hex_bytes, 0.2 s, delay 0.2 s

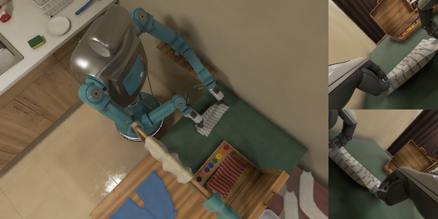R 130 1375 422, 13 99 -11, 77 -17 -62, 0, tips 16 44 121, 21 58 124, 4 61 123. L 261 1376 559, 13 99 -11, -75 17 64, 0, tips 16 -42 123, 22 -56 124, 4 -58 124. Base. Camera 2226, -5 94 35, 100 6 0

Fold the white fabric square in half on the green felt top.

8017A787E8137F37FCFFF8008008008008008008008008008078578797F1802801FFF800800800800800800800800800800800800
